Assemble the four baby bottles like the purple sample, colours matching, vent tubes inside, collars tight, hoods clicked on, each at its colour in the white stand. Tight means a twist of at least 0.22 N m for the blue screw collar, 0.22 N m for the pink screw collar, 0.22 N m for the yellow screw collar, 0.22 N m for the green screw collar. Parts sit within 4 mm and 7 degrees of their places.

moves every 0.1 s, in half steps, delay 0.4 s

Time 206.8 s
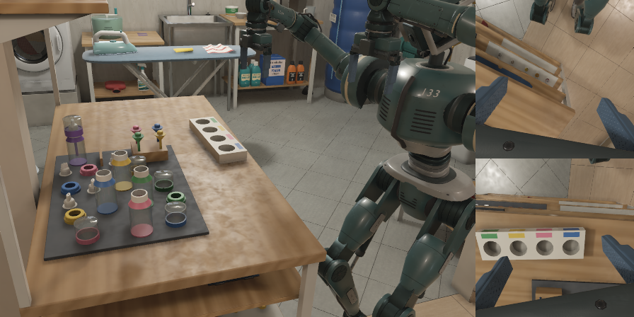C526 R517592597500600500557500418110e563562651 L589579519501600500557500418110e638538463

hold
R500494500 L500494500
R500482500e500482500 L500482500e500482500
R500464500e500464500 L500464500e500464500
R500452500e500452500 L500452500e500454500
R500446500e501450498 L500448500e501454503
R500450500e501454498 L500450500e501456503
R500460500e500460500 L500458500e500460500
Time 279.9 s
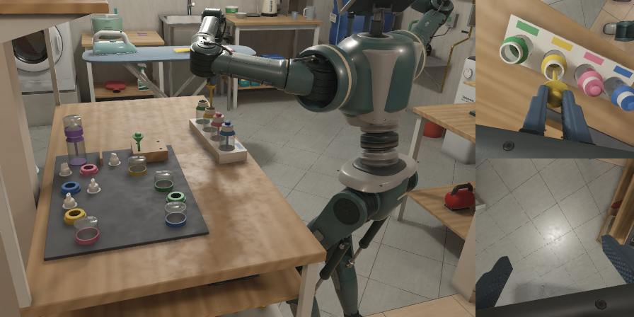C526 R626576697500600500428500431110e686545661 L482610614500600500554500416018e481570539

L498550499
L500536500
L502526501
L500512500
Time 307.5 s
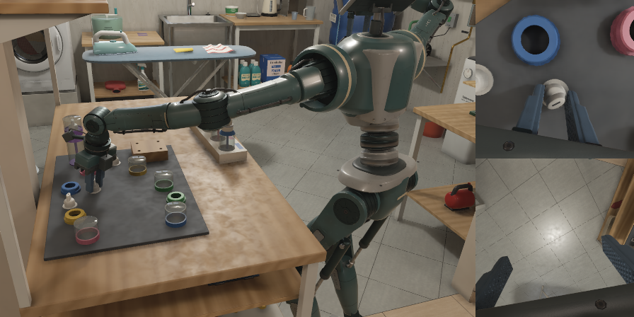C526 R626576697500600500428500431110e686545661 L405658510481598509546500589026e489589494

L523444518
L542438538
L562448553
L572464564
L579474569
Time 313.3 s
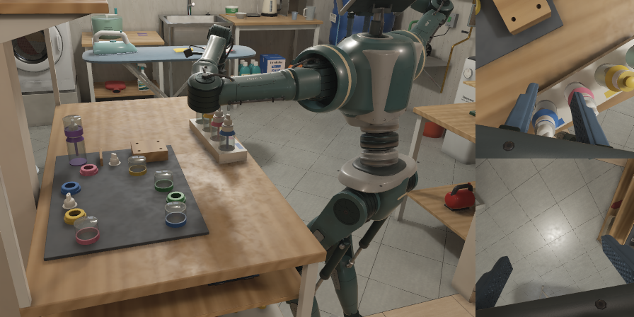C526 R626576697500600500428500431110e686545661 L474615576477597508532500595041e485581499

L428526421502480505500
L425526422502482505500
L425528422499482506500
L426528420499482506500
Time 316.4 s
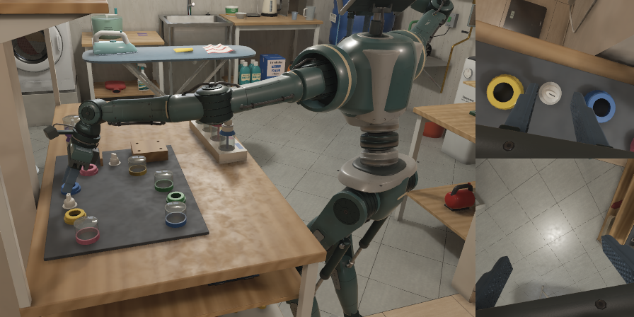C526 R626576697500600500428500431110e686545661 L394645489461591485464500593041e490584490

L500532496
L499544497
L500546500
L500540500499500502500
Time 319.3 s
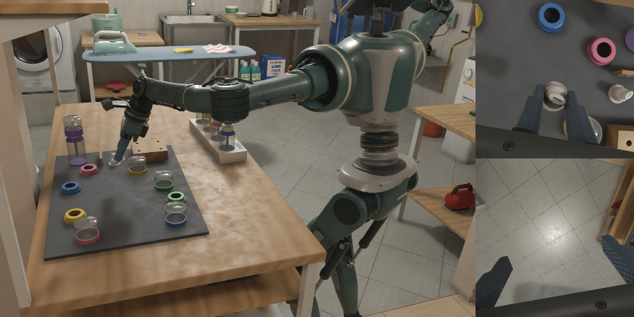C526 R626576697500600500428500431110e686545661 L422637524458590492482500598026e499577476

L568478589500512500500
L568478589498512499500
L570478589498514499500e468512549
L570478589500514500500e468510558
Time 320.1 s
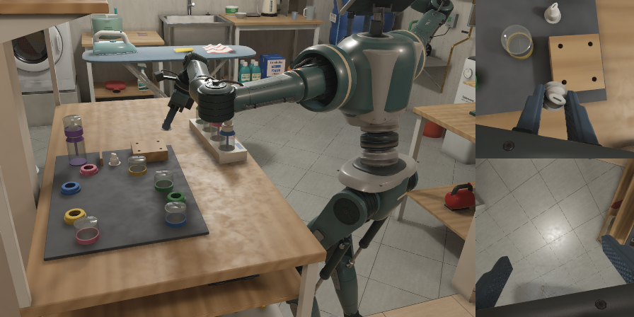C526 R626576697500600500428500431110e686545661 L451627562457590500501501600026e492581487

L571478587500514500500
L569478587500514500500
L568478589501514498500e488488597
L567478586501512498500e494462595
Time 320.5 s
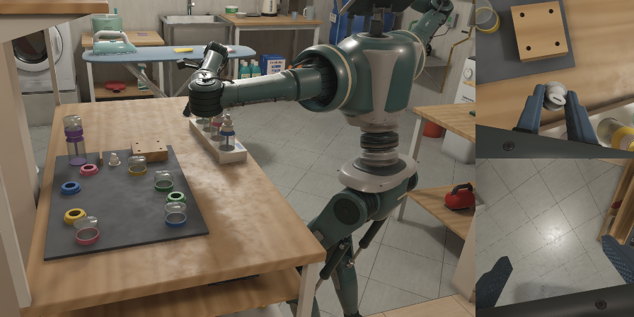C526 R626576697500600500428500431110e686545661 L467622583458590505511500599026e483584506

L562480577500510500500e498456584
Re501500498 L549486558500508500500e503462564
L532490538500506500500e504470541
L514494519e503480519
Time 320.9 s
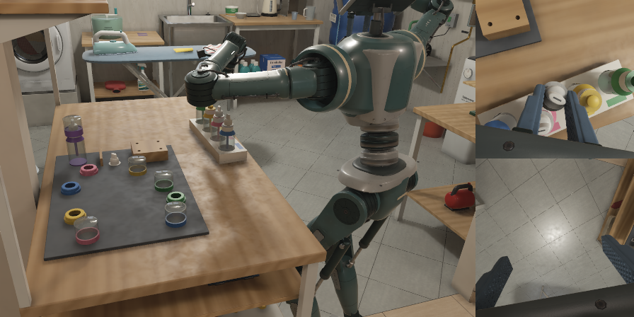C526 R626576697500600500428500431110e686545661 L480618600459591508520500598026e480584522

L505498509501502498500
L501500503
hold
hold
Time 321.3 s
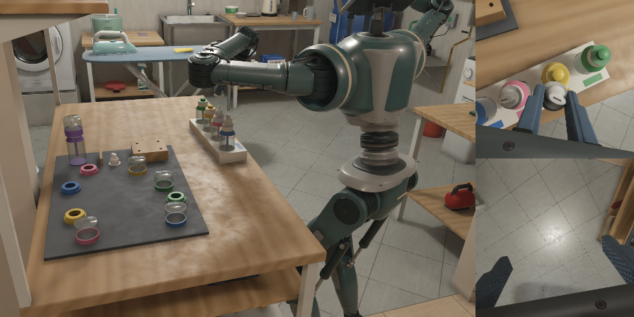C526 R626576697500600500428500431110e686544661 L489615611458590510525501597026e480575536

hold
L488504503
L473508506
L466514507
L468520508502500501500
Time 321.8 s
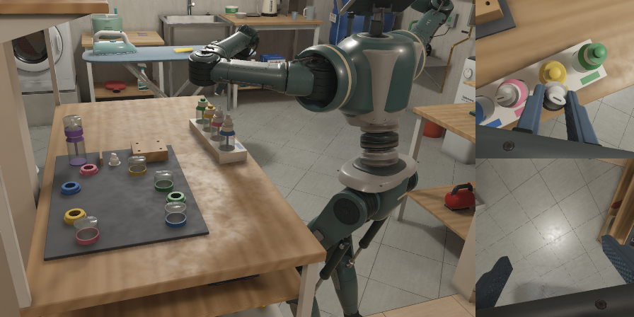C526 R626576697500600500428500431110e686544660 L489615612459591511526500597026e480574537

L475526507
L485532504
L493534501
L497534501
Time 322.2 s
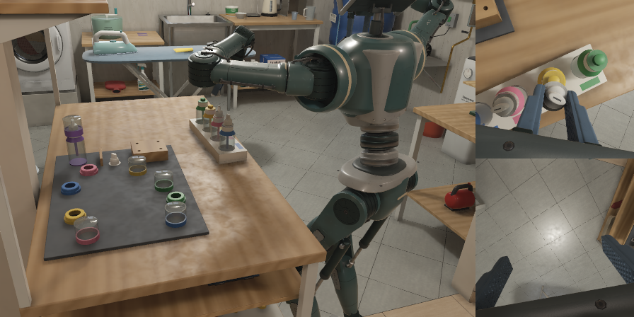C526 R626576697500600500428500431110e686545660 L485616613459591510526500597026e480575536

L500532500
L500528500
L500516500
hold
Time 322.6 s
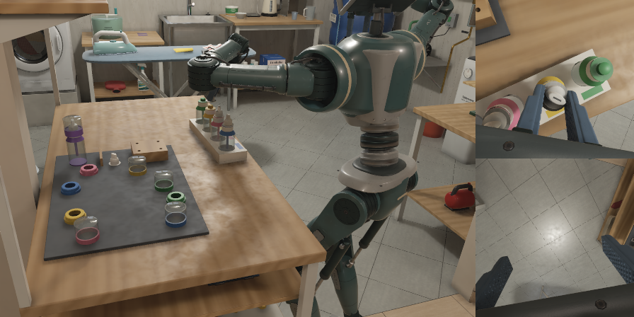C526 R626576697500600500428500431110e686545660 L481623613459591511526500597026e480578536

hold
L500500500500500500515
hold
hold
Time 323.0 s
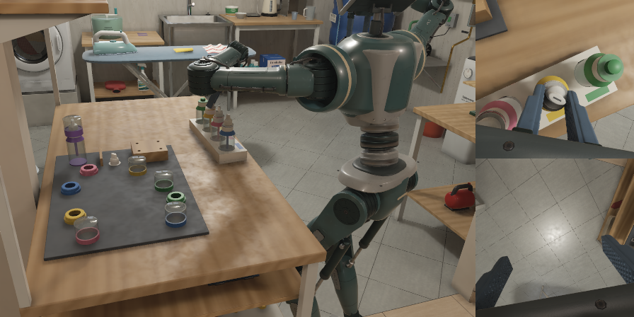C526 R626576697500600500428500431110e686545660 L481628613459591511526500597026e480581535

hold
L500496500
L500476500
L500452500
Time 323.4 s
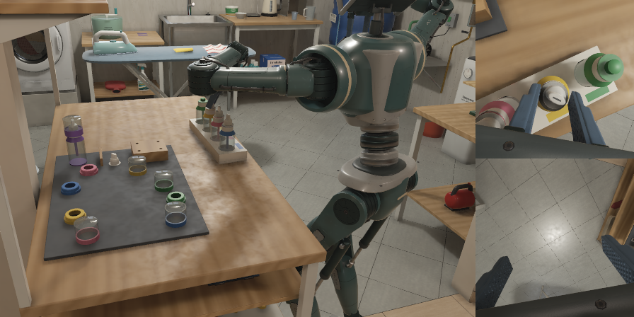C526 R626576697500600500428500431110e686545660 L481628613459591511526500597041e480581535

L499424497
L491412490
L462448468499498497500
L432498445498494495500
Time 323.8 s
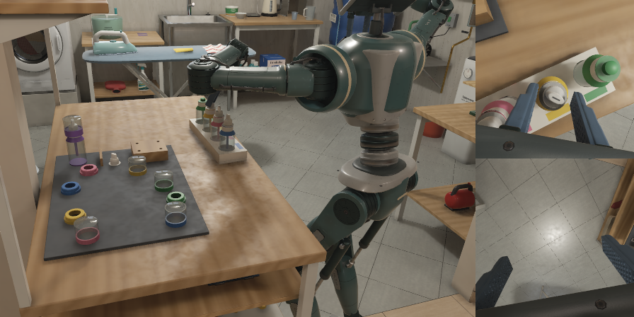C526 R626576697500600500428500431110e686545660 L481625613459591511525500597041e480580535

L417532431497492492500e497512420
L415538430499494493500e503510423
L416540433499494493500e505512428
L418542434499494493500e508514436
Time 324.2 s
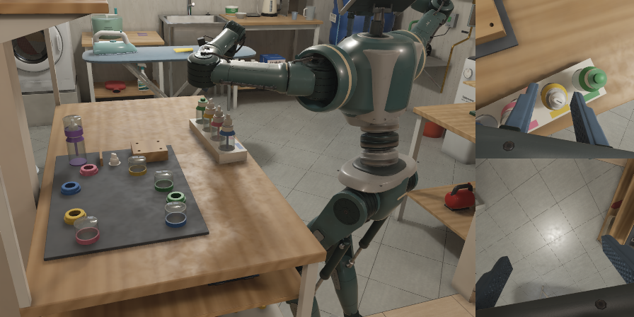C526 R626576698500600500428500431110e686544660 L476612609460591510524500597041e480574533

L418540434499492493500
L418542432499492493500
L418542432499494493500
L418540432499494493500
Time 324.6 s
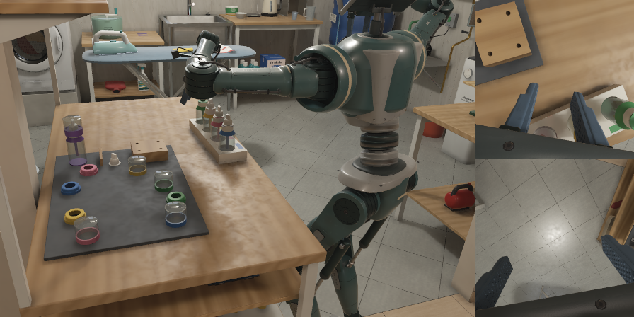C526 R626576697500600500428500431110e686545660 L458620594465593507520500598041e481577517

L418538434498494495500
L418540434498492495500
L418540434501492494500
L418540434501494494500
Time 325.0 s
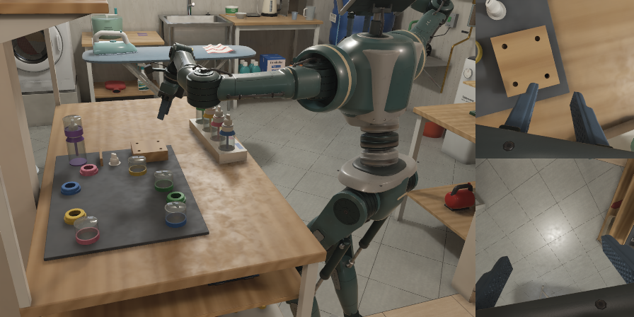C526 R626576697500600500428500431110e686545660 L441629580470595505515500599041e483579507

L421538435499494493500
L427536442498494495500
L445528456499496497500
L464518471501498498500
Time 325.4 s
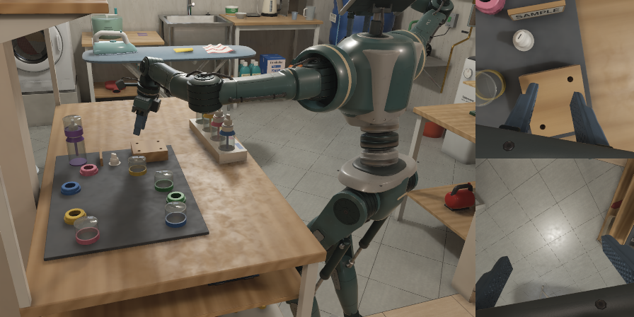C526 R626576697500600500428500431110e686545660 L424638565475597503509499600041e484582504

L482508486
L493502495
L497500501
hold
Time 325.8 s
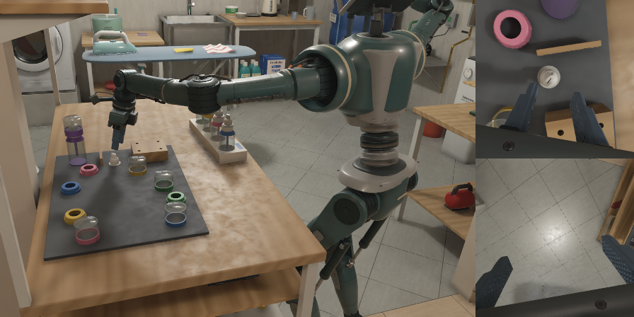C526 R626576697500600500428500431110e686545660 L410645554479598501506500600041e483584508

hold
hold
L500516500
L500532500
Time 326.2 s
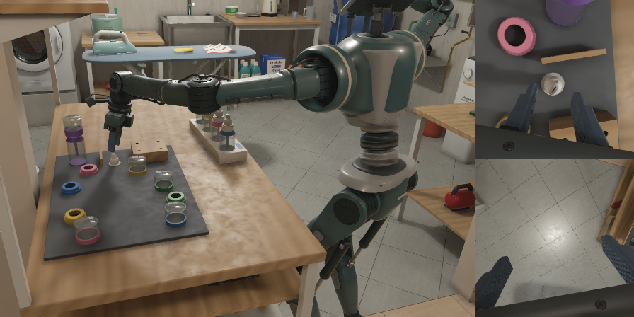C526 R626576697500600500428500431110e686545660 L409645552479598502506500600041e482585509

L500546500
L498546499498498499500
L500542500
L500530500
L501516498
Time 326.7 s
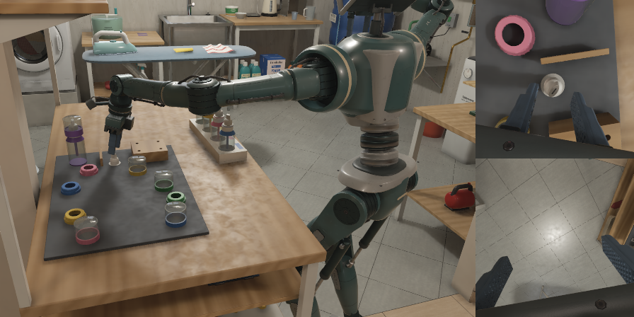C526 R626576697500600500428500431110e686544660 L409650552479598502506500600041e482587510

hold
hold
hold
hold
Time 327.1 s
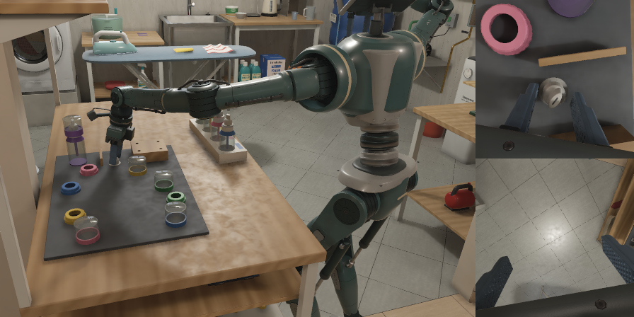C526 R626576697500600500428500431110e686544660 L409657552479598501505501600041e482589512

hold
L498500499
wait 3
L500500500501500498476
hold
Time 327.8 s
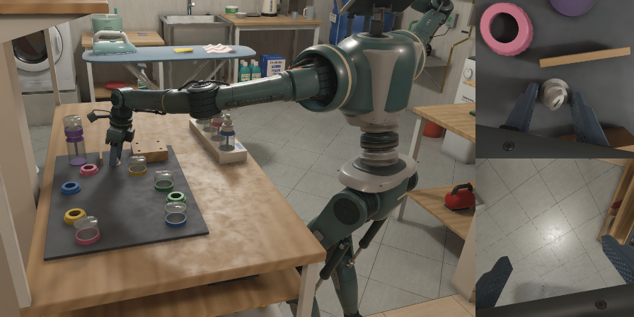C526 R626576697500600500428500431110e686545660 L408658552479598501505500600041e482589512

hold
hold
hold
hold
L500488500e499488497
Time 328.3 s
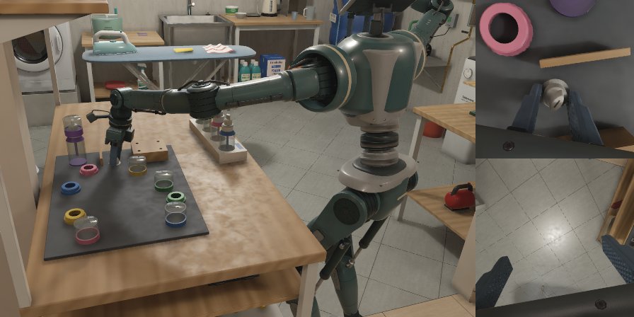C526 R626576697500600500428500431110e686545660 L408658552480598501505500600027e482589512

L502466501
L513444515
L532434536
L553438560
L564454574
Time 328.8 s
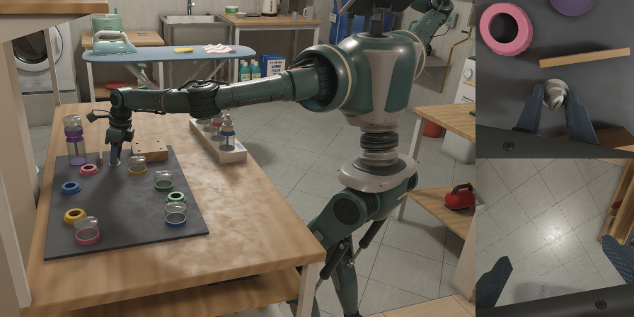C526 R626576697500600500428500431110e686545660 L408657552480598501505500600026e482588512

L572464581
L573468584
L573468584
L573468584
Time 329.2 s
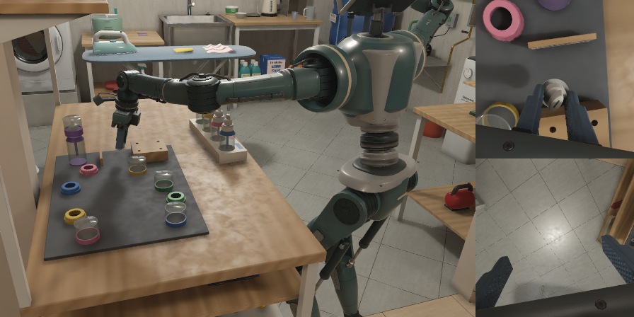C526 R626576697500600500428500431110e686545660 L414644559479598501505500600026e482583509

L573466584
L573468584e494484550
L573468582
L573468582
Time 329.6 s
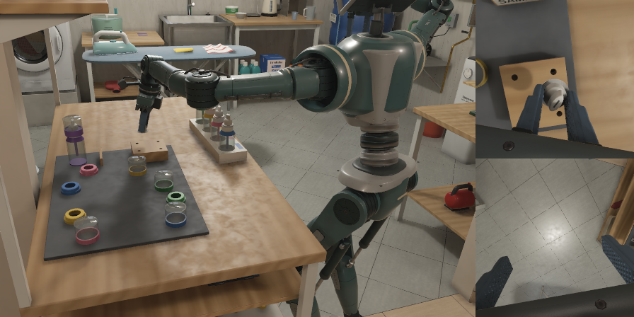C526 R626576697500600500428500431110e686544660 L429637577479598501505500600026e481582513

L573466584
L573466584
L573466584
L573468584
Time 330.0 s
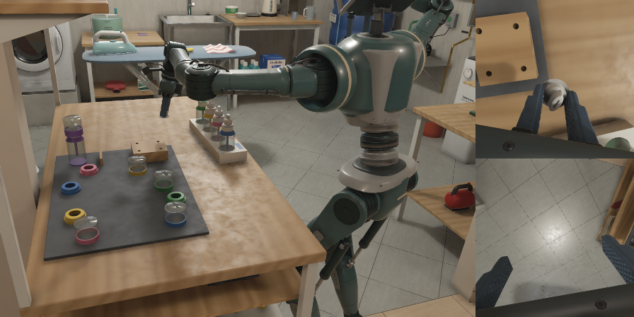C526 R626576697500600500428500431110e686544660 L446629597479598501505500600026e480579526

L571468583
L569468578
L558472567
L541480546
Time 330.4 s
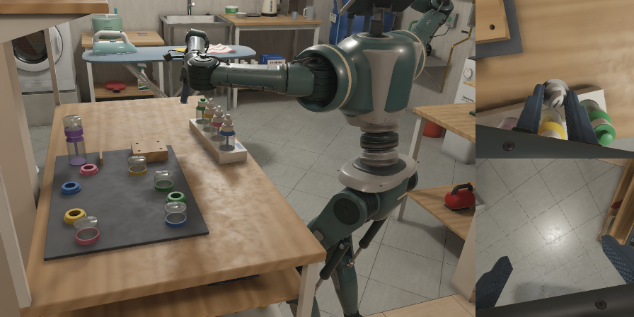C526 R626576697500600500428500431110e686544660 L460623613479598501505500600026e480577538

L524490526
L510496513
L504500506
hold
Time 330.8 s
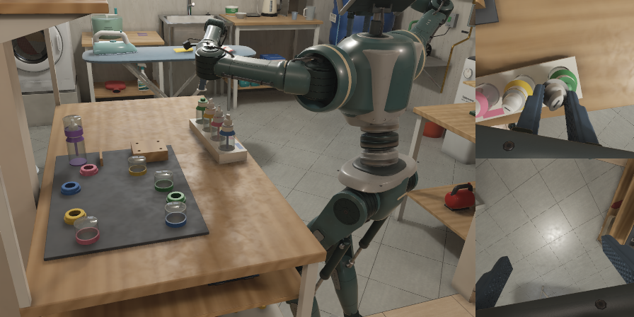C526 R626576697500600500428500431110e686544660 L473616629479598501505500600026e485574554

L500500500
hold
hold
L489510500
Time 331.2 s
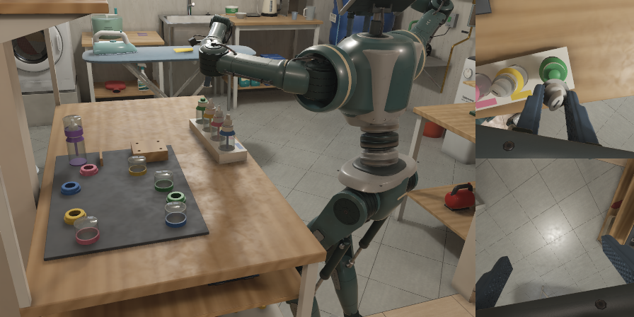C526 R626576697500600500428500431110e686544660 L477615633480598501505500600026e486573558

L479520498
L479534498
L486540498
L494540499499500502500
L498536499
L502532501
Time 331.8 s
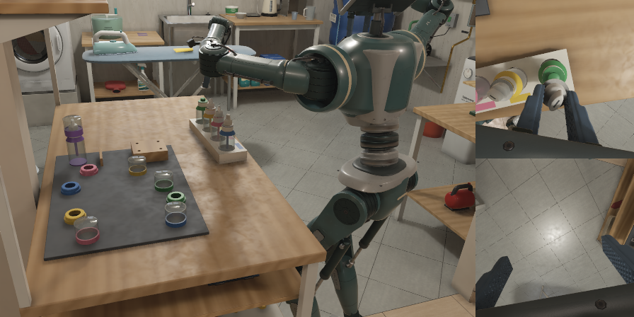C526 R626576697500600500428500431110e686545660 L475617633480598501505500600026e486574558

L500528500
L500516500
L500506500
hold
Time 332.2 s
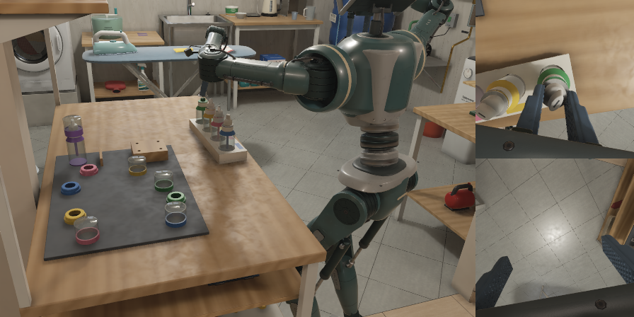C526 R626576697500600500428500431110e686545660 L473625633479598501505500600026e486577557

hold
L500498500500500500515
hold
hold
hold
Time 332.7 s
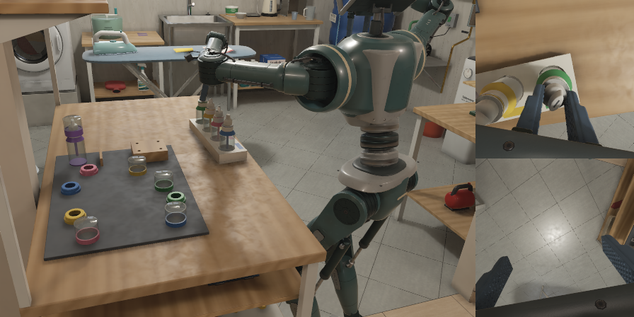C526 R626576697500600500428500431110e686545660 L473629633479598501505500600026e486579557

L500490500
L500470500
L500440500
L499416497
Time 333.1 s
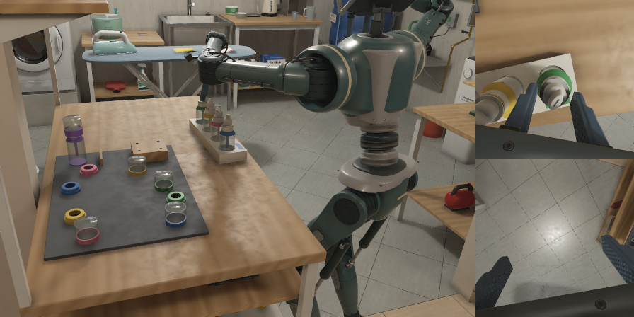C526 R626576697500600500428500431110e686545660 L473629633479598501505500600041e486579557

L491422476
L475456441500498500500
L459492413499496502503
L454512404499496502500
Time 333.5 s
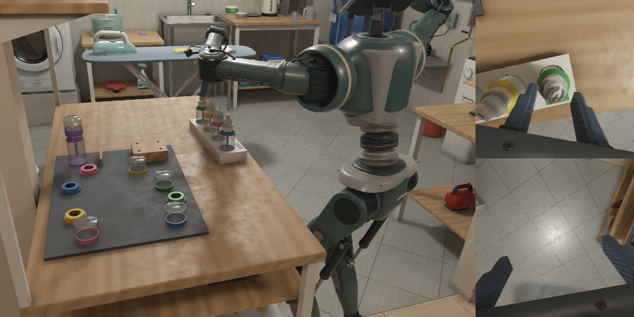C526 R626576697500600500428500431110e686544660 L473622633479598501505500600041e486576557

L455522402499496502505
L455524402499496502500
L455524402499496502500
L454522404501496503500e500504404
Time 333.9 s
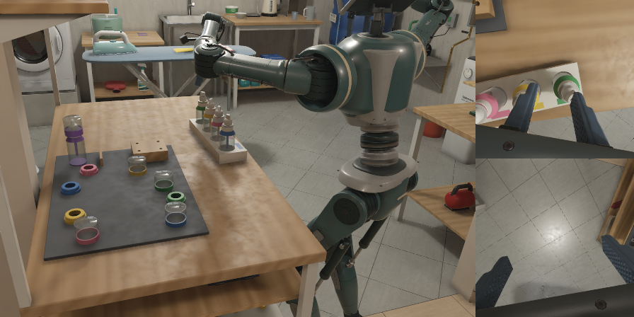C526 R626576697500600500428500431110e686545660 L468612622478598500504500600041e483572547

L455522402499496502504
L455522402499496502500
L455522402499496502500
L454522404499496502500
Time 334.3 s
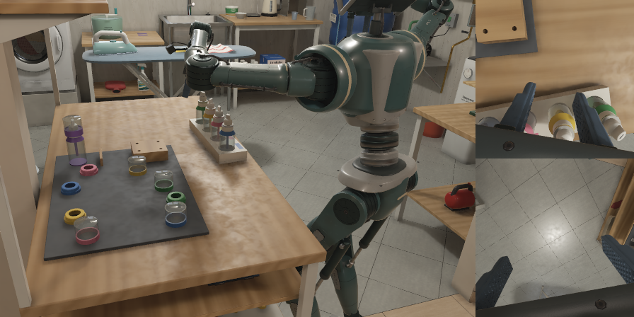C526 R626576697500600500428500431110e686545660 L459617601477597500501500600046e480575527

L454522404499496502504
L457524403499496502500
L455522402501496503500
L455522402501496503500
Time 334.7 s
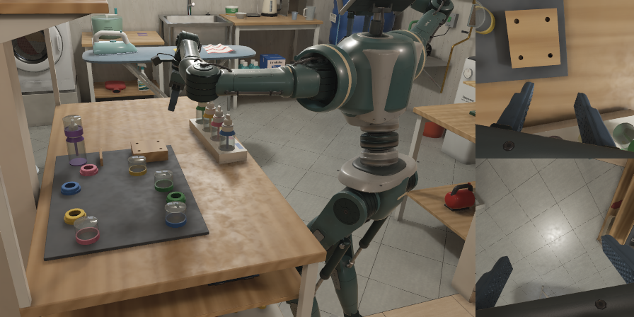C526 R626576697500600500428500431110e686544660 L449622578475597499498500600050e484577504

L455522402499496502503
L455522402499496502500
L455522402499496502500
L455522402499496502500
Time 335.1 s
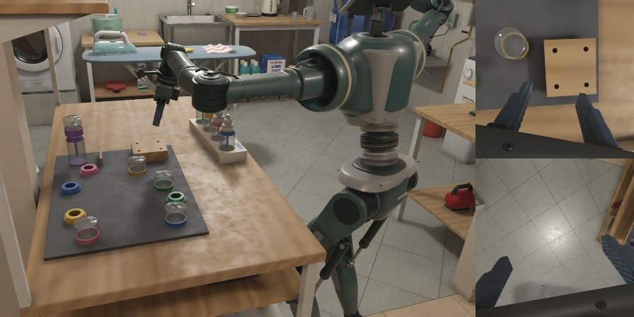C526 R626576697500600500428500431110e686544660 L439627557474596499495500600054e490578489

L454522404500496504504
L455522402
L457522403499496502500
L457522403499496502500
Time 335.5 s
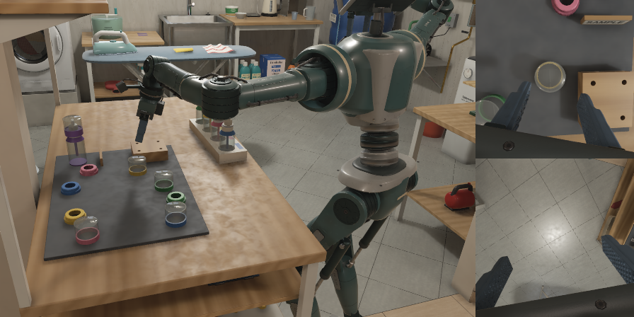C526 R626576697500600500428500431110e686544660 L431631539473596498492500600057e495578482

L455522402498496504504
L455522402500496504500
L454522404
L454522404499496502500
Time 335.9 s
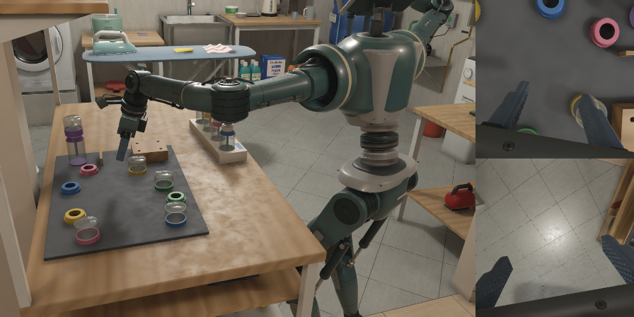C526 R626576697500600500428500431110e686544660 L421636515471596497490500599061e500577475

L456522405499496502504
L458522410498496504500
L465518424
L475512448499498502500
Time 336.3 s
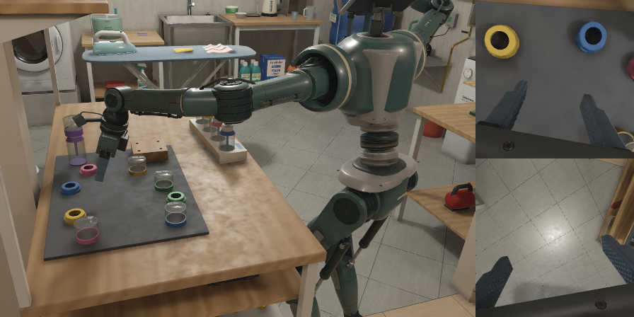C526 R626576697500600500428500431110e686544660 L413640497470595496488500599065e501577475

L484506471
L492502488
L498500495
hold
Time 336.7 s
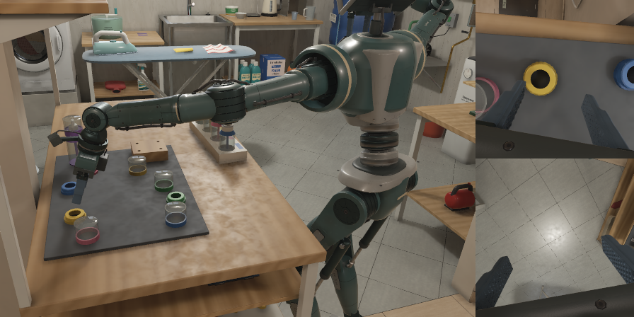C526 R626576697500600500428500431110e686544660 L405645478468595495485500599069e497579479

hold
hold
R498504499498502504500
R494512498494502508500
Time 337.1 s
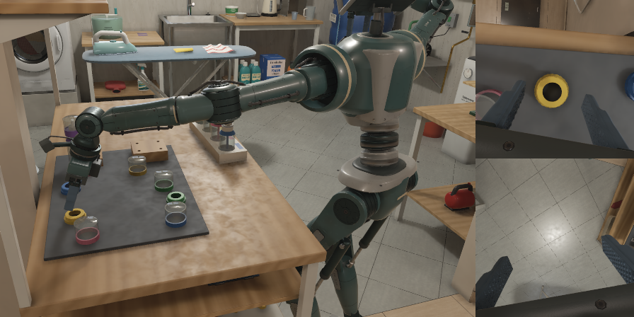C526 R626576697500600500428500431110e686544660 L403645474468595495485500599069e495580482

R491520496491504516500e513522501
R485528494489508521500e516526498
R478534490484510528500e520536500
R469538486477510534500e520548504
R457538484474510539500e519558506
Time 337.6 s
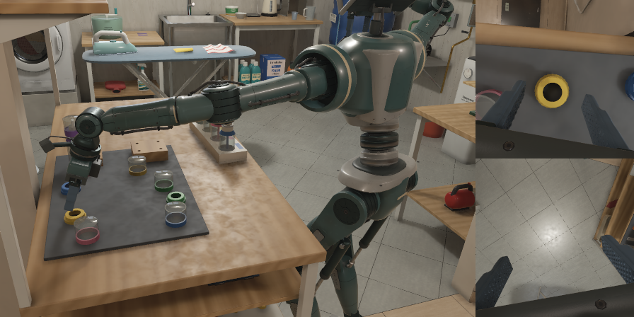C526 R625578697496600497427495431110e687546661 L403645474468595495485500599069e495580482

R442538479470512544500e516568509
R426534474464514548500e510574511
R412526471458514552500e502582516
R397514466452516555500e490586522
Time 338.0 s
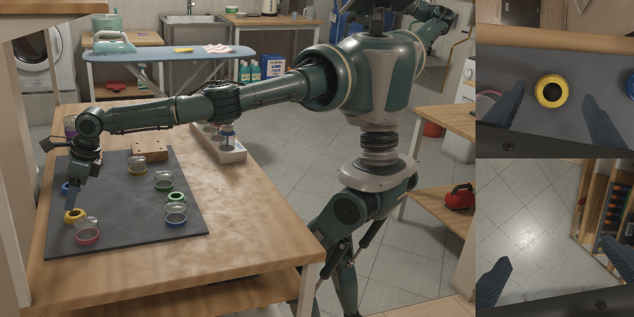C526 R619585695475595484427470439110e691553661 L403645474468595495484500599069e495580482

R382498464446516555500e480590526
R374482465440516553500e466584529
R365466465432518551500e452580531
R362460466426518544500e441578531
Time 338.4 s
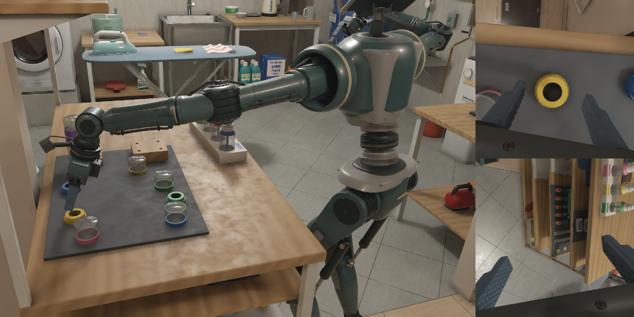C526 R603591688442573464439432460110e693569663 L403645474468595495485500599069e495580482

R362454466423514536500e427568534
R361454464421512527500e416558533
R361460459419508515500e410546533
R363468449420504504500e402536530
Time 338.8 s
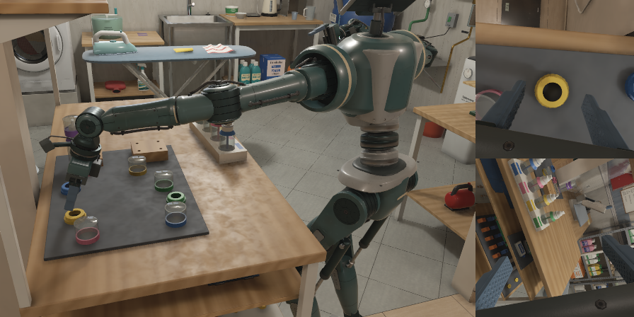C526 R575587680418526450467406505110e685587669 L403645474468595495485500599069e495580482

R369482441426502494500e399522526
R376496429433498484500e397512521
R383510417440496476500e401504516
R394522408449496471500e403490512
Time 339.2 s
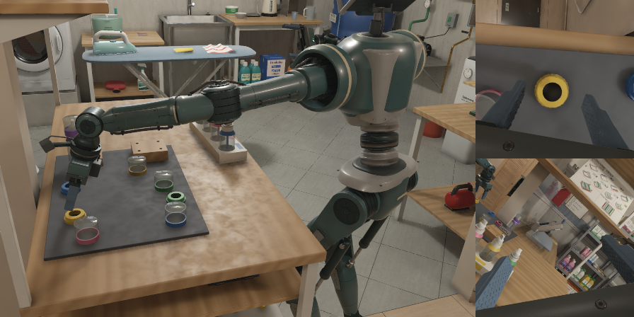C526 R545578670413484453482421559110e668600676 L403645474468595495485500599069e495580482

R408534406458496466500
R422544407468496464500
R438550412477498464500
R452550420482498466500
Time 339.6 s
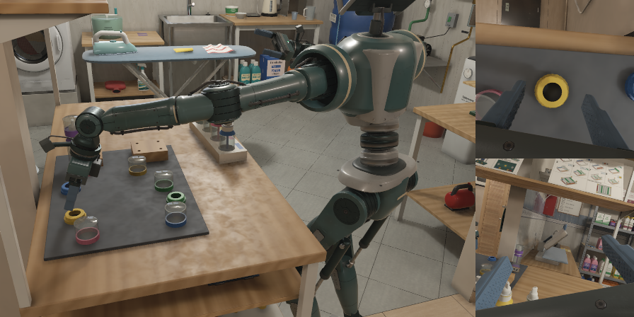C526 R520577653411475461473459587110e646603680 L403645474468595495484500599069e495580482

R465548430488500468500 L500500500
R476546444492500473500
R484538456496500479500e468484497
R490526472497500486500
